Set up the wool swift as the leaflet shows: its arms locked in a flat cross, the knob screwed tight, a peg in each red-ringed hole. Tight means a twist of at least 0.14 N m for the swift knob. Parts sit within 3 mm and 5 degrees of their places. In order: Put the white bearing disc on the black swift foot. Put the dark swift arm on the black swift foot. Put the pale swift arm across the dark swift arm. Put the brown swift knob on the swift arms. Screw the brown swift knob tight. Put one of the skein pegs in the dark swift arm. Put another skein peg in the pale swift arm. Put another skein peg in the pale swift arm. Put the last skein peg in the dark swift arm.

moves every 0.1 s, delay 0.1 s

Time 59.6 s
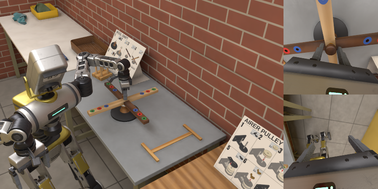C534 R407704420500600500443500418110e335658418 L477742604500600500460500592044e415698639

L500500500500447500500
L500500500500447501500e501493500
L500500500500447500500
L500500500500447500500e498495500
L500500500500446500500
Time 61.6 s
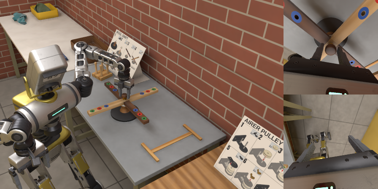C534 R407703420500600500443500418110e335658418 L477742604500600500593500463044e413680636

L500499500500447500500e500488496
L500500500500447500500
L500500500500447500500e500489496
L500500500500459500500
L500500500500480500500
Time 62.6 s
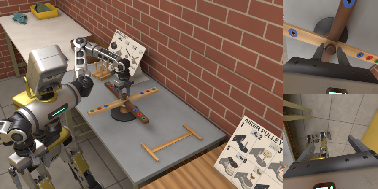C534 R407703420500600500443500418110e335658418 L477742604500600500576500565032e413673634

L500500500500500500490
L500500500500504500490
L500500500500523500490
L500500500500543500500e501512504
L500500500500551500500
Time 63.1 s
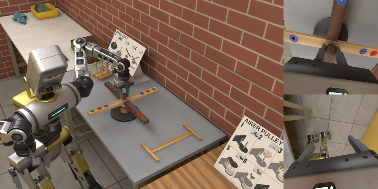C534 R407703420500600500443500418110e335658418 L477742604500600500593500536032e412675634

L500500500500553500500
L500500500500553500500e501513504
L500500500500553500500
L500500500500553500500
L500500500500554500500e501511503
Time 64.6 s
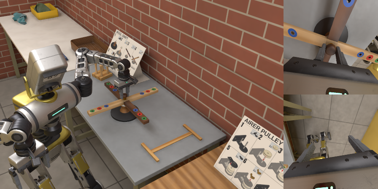C534 R407704420500600500443500418110e335658418 L477742604500600500412500453032e414691638

L500500500500553500500
L500500500500553500500e501509501
L500500500500554500500
L500500500500554500500e502506500
L500500500500553500500
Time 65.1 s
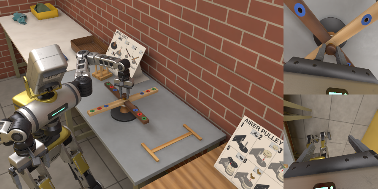C534 R407703420500600500443500418110e335658418 L477742604500600500413500549032e414695639

L500500500500553500500e500509501
L500500500500553500500
L500500500500553500500
L500500500500553500500e501506501
L500500500500550500500
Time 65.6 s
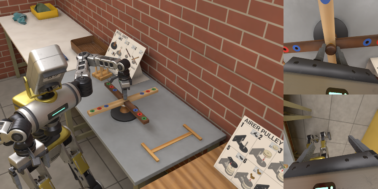C534 R407703420500600500443500418110e335658418 L477742604500600500485500599032e415698639

L500500500500531500500
L500500500500511500500
hold
hold
L500500500500500500512
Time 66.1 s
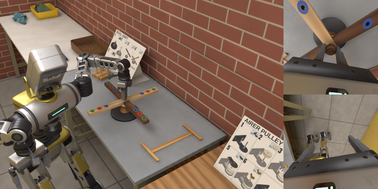C534 R407703420500600500443500418110e335658418 L477742604500600500523500597032e415699639

hold
hold
hold
L500500500500496500500
L500500500500478500500e501500500
L500500500500458500500
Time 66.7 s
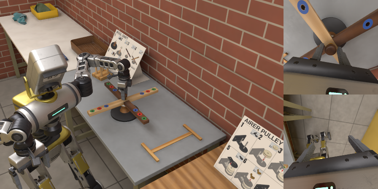C534 R407703420500600500443500418110e335658418 L477742604500600500516500599044e415699639

L500500500500448500500e499496500
L500500501500447500500
L500500500500447500500e501494499
L500500500500447500500
L500500500500447500500e501494499
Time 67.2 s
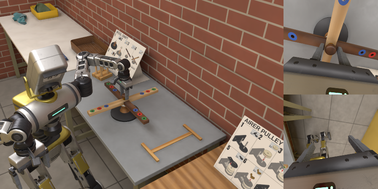C534 R407703420500600500443500418110e335658418 L477742604500600500428500569044e414696639

L500500500500446500500
L500500500500446500500e501494499
L499500500500447500500
L500500500500447500500
L500500500500447500500e500493499
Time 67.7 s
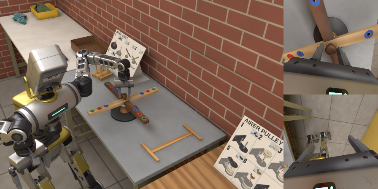C534 R407703420500600500443500418110e335658418 L477742604500600500403500476044e414692638

L500500500500447500500
L500500500499447500500e498494499
L500500500499447500500
L500500500500447500500e498492499
L500500500500447500500
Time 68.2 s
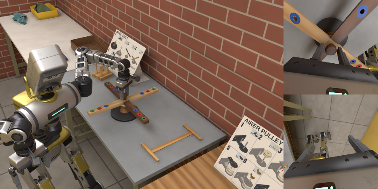C534 R407703420500600500443500418110e335658418 L477742604500600500468500405044e413688638

L500500500500447500500e498493499
L500500500500446500500
L500500500500446500500
L500500500500447500500e499491498
L500500500500447500500
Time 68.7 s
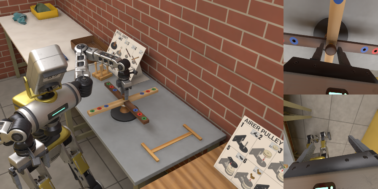C534 R407703420500600500443500418110e335658418 L477742604500600500564500423044e413683637

L500500500499447500500
L500500500500447500500e499492498
L500500500500447500500
L500500500500447500500
L500500500500447500500
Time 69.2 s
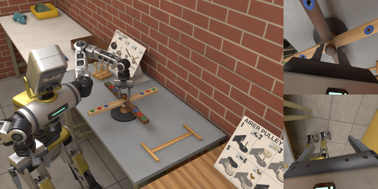C534 R407703420500600500443500418110e335658418 L477742604500600500599500512044e413676635

L500500500500450500500e500490497
L500500500500469499500
L500500500
L500500500500499500500
hold
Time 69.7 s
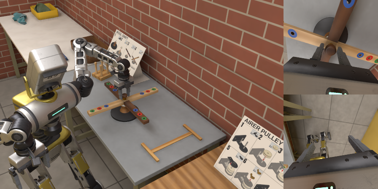C534 R407703420500600500443500418110e335658418 L477742604501600500576499564044e412674634

L500500500500500500460
L500500500500500500460
L500500500500500500460
L501500500500500500490
L501500500500504500490
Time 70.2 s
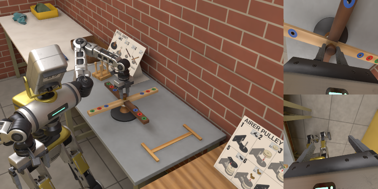C534 R407703420500600500443500418110e335658418 L477742604500600500576500565032e412674634

L501500500500522500490
L500500500500542500500
L500500500500552500500e500514504
L500500500500554500500
L500500500500553500500
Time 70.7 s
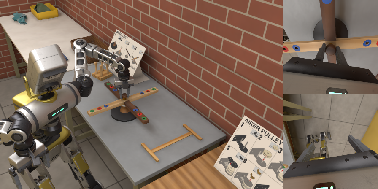C534 R407704420500600500443500418110e335658418 L477742604500600500600500507032e412678636

L500500500500553500500e500513504
L500500500500553500500
L500500500500554500500
L500500500500554500500e502509502
L500500500500553500500
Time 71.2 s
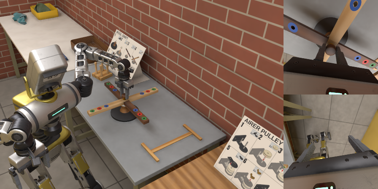C534 R407703420500600500443500418110e335658418 L477742604500600500559500419032e413684637

L500500500500553500500e502510502
L500500500500553500500
L500500500500553500500e501510502
L500500500500554500500
L500500500500554500500e501511502
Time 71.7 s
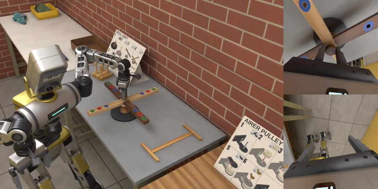C534 R407704420500600500443500418110e335658418 L477742604500600500464500407032e414689638

L500500500500553500500
L500500501500553500500
L500500501500553500500e500507501
L500500501500553500500
L500500501500553500500e500507501
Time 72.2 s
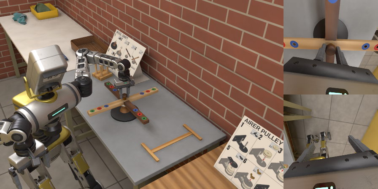C534 R407704420500600500443500418110e335658418 L477742603500600500402500481032e414693639

L500500501500553500500
L500500501500554500500e500509501
L500500501500554500500
L500500501500553500500
L501500501500553500500e501508501
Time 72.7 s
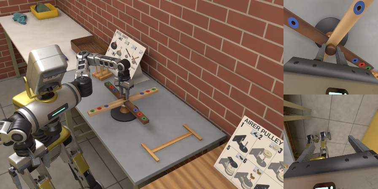C534 R407703420500600500443500418110e335658418 L477743603500600500432500573032e415697639

L501500501500553500500
L501500501500553500500
L501500500500550500500e501505500
L501500500500531500500
L501500500500511500500
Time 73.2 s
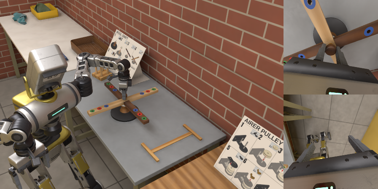C534 R407704420500600500443500418110e335658418 L477743604500600500519500598032e415700639

hold
hold
L501500500500500499512
hold
hold
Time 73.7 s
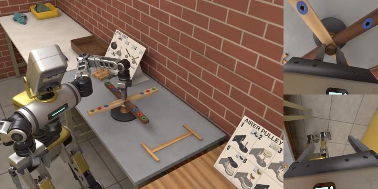C534 R407703420500600500443500418110e335658418 L477743604501600500523499597044e415700639

hold
L500500500500496500500
L500500500500477501500
L499500500500457500500e500497500
L500500500500449500500
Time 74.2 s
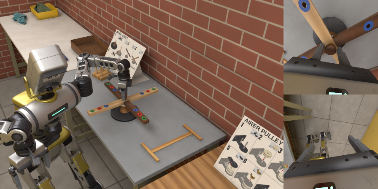C534 R407703420500600500443500418110e335658418 L477743604500600500500500600044e415699639

L500500500500447500500
L500500500500446500500e499495500
L500500500500447500500
L500499500500447500500e499495500
L500500500500447500500
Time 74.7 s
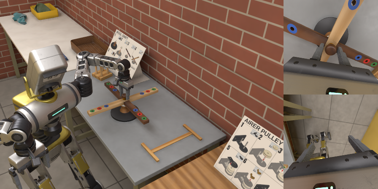C534 R407703420500600500443500418110e335658418 L477743604500600500416500554044e415696639

L499500500500447500500e499493499
L500500500500446500500
L500500500500446500500e500493499
L500500500500447500500
L500500500500447500500e497495500
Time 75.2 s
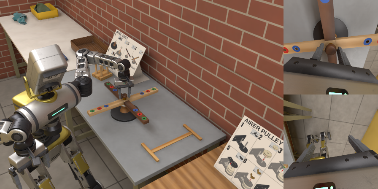C534 R407703420500600500443500418110e335658418 L477743604500600500410500457044e414691638

L500500500500447500500
L500500500500447500500
L500500500500447500500e498493499
L500500500500447500500
L500500500500447500500e499493499
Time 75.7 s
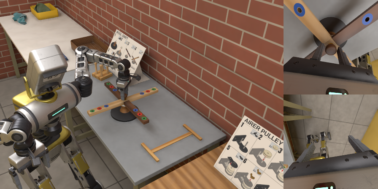C534 R407704420500600500443500418110e335658418 L477743604500600500488500401044e413687638

L500500500500446500500
L500500500500446500500
L500500500500447500500e498492498
L500500500500447499500
L500500500500447500500
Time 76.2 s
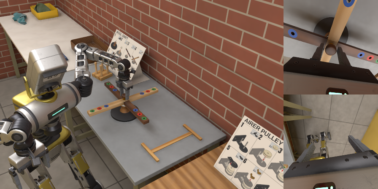C534 R407704420500600500443500418110e335658418 L477743604500600500578500437044e413682637

L500500500500447500500e500491498
L500500500500447500500
L500500500500447499500
L500500500500447500500e499490497
L500500500500450500500
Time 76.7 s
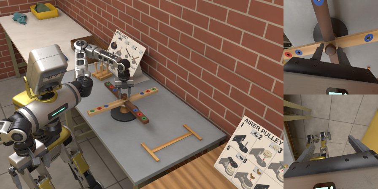C534 R407703420500600500443500418110e335658418 L477743604500600500595500532044e413676635

L501500500500469500500
L500500500500489500500
hold
L500500500
L500500500500501500460
